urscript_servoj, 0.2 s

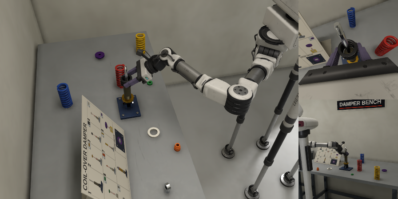R joints -45 95 91 116 138 62 -74, 847 -144 968, 80 -19 -56, -23 -97 1, 53. Torso joints 601. Base. Camera 1057 861 1937, -20 -65 -73, -95 30 0
servoj([-0.7831, 1.6609, 1.5928, 2.0295, 2.4171, 1.0758, -1.2882])
rq_move(131)
set_torso([0.601])
set_base([0.000, 0.000, 0.0000])

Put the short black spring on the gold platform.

servoj([-0.7802, 1.6066, 1.6398, 2.0287, 2.4955, 1.0676, -1.3078])
rq_move(159)
